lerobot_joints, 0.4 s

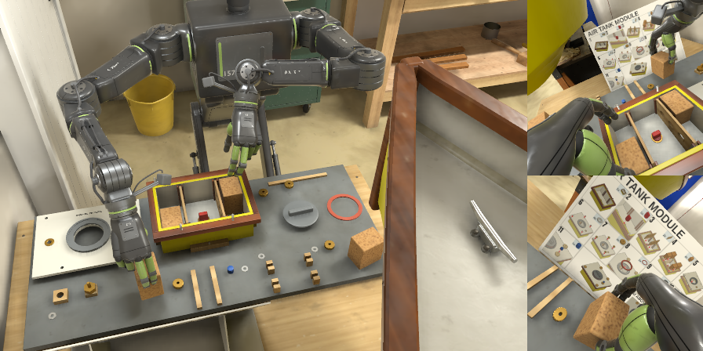R joints 89 50 -89 69 81 -53 14, 649 -348 137, 1 0 -100, 99 13 1, 65, tips 15 6 124, 24 86 126, 7 86 125, -10 41 57, -22 41 52. L joints 99 11 -89 115 58 -84 114, 408 -106 198, 1 -31 -95, -100 -1 0, 78, tips 15 0 125, 24 -93 126, 7 -93 125, -10 -40 66, -21 -39 60. Torso joints 378. Base. Camera 1369 -256 1095, -69 17 -70, 23 97 1
{"right_j1.pos": 89.1, "right_j2.pos": 50.1, "right_j3.pos": -88.9, "right_j4.pos": 68.6, "right_j5.pos": 81.0, "right_j6.pos": -53.5, "right_j7.pos": 13.6, "right_grip.pos": 67, "right_thumb_x.pos": 15.5, "right_thumb_y.pos": 6.1, "right_thumb_z.pos": 124.4, "right_index_x.pos": 24.0, "right_index_y.pos": 85.8, "right_index_z.pos": 125.7, "right_middle_x.pos": 6.7, "right_middle_y.pos": 85.8, "right_middle_z.pos": 125.2, "right_ring_x.pos": -9.8, "right_ring_y.pos": 41.5, "right_ring_z.pos": 57.0, "right_little_x.pos": -21.5, "right_little_y.pos": 41.3, "right_little_z.pos": 51.9, "left_j1.pos": 98.8, "left_j2.pos": 10.6, "left_j3.pos": -89.2, "left_j4.pos": 114.8, "left_j5.pos": 58.2, "left_j6.pos": -84.2, "left_j7.pos": 113.5, "left_grip.pos": 81, "left_thumb_x.pos": 15.1, "left_thumb_y.pos": -0.3, "left_thumb_z.pos": 124.5, "left_index_x.pos": 24.0, "left_index_y.pos": -92.9, "left_index_z.pos": 125.7, "left_middle_x.pos": 6.7, "left_middle_y.pos": -93.2, "left_middle_z.pos": 125.2, "left_ring_x.pos": -9.6, "left_ring_y.pos": -39.9, "left_ring_z.pos": 65.9, "left_little_x.pos": -21.5, "left_little_y.pos": -38.9, "left_little_z.pos": 59.6, "t1.pos": 377.7, "forward.pos": 0.0, "left.pos": 0.0, "turn_left.pos": 0.0}

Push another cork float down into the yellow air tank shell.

{"right_j1.pos": 94.7, "right_j2.pos": 53.3, "right_j3.pos": -88.0, "right_j4.pos": 76.1, "right_j5.pos": 79.9, "right_j6.pos": -60.7, "right_j7.pos": 18.5, "right_grip.pos": 52, "right_thumb_x.pos": 16.4, "right_thumb_y.pos": 26.9, "right_thumb_z.pos": 122.5, "right_index_x.pos": 23.5, "right_index_y.pos": 76.5, "right_index_z.pos": 125.5, "right_middle_x.pos": 6.4, "right_middle_y.pos": 75.3, "right_middle_z.pos": 123.4, "right_ring_x.pos": -10.6, "right_ring_y.pos": 42.1, "right_ring_z.pos": 55.7, "right_little_x.pos": -21.1, "right_little_y.pos": 41.0, "right_little_z.pos": 52.2, "left_j1.pos": 98.9, "left_j2.pos": 10.6, "left_j3.pos": -89.0, "left_j4.pos": 114.6, "left_j5.pos": 58.4, "left_j6.pos": -84.2, "left_j7.pos": 113.3, "left_grip.pos": 81, "left_thumb_x.pos": 15.1, "left_thumb_y.pos": -0.3, "left_thumb_z.pos": 124.5, "left_index_x.pos": 24.0, "left_index_y.pos": -92.9, "left_index_z.pos": 125.6, "left_middle_x.pos": 6.7, "left_middle_y.pos": -92.9, "left_middle_z.pos": 125.3, "left_ring_x.pos": -9.7, "left_ring_y.pos": -39.8, "left_ring_z.pos": 65.9, "left_little_x.pos": -21.1, "left_little_y.pos": -39.3, "left_little_z.pos": 59.2, "t1.pos": 378.2, "forward.pos": 0.0, "left.pos": 0.0, "turn_left.pos": 0.0}
